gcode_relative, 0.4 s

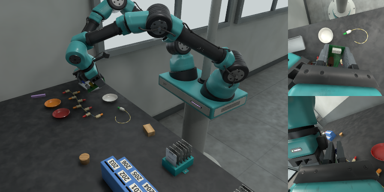R 693 -128 184, 49 87 -4, 77 -45 -46, 9. L 615 -87 167, -52 -2 -85, 25 95 -18, 39. Camera 995 898 693, -47 -72 -51, -84 54 0

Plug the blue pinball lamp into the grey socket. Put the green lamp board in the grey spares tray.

T1 G91 G1 X-0.8 Y1.8 Z-3.0 A0.0 B0.0 C0.0 S5.8
T2 G91 G1 X0.0 Y0.0 Z0.0 A0.0 B0.0 C0.0 S28.8
